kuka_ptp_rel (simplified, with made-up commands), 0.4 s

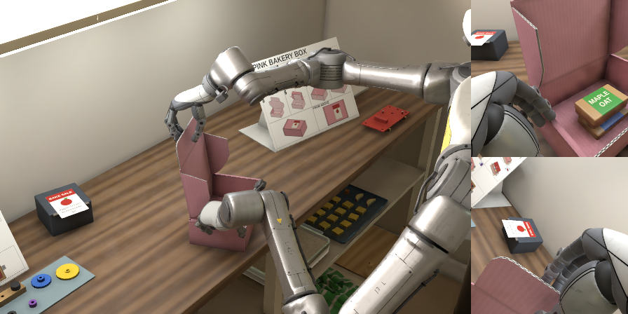R joints 80 27 -61 88 47 -83 65, 753 32 271, 5 1 -100, 99 15 5, 27, tips 15 28 134, 25 72 135, 6 72 135, -11 73 131. L joints 24 35 -26 121 44 -73 51, 596 126 91, -11 -50 -86, -99 17 2, 63, tips 12 -11 133, 25 -89 136, 6 -91 136, -11 -91 131. Torso joints 771. Base. Camera 134 1307 1063, 30 -80 -52, -93 -36 2

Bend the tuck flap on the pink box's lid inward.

R: GRIP(14.4)
R: SET_thumb({thumb_x -0.1, thumb_y 2.5, thumb_z 0.0})
R: SET_index({index_x 0.0, index_y -5.7, index_z 0.1})
R: SET_middle({middle_x 0.0, middle_y -5.8, middle_z 0.0})
R: SET_ring({ring_x 0.0, ring_y -6.0, ring_z 0.0})
L: GRIP(65.0)
L: SET_index({index_x -0.1, index_y -1.0, index_z -0.3})
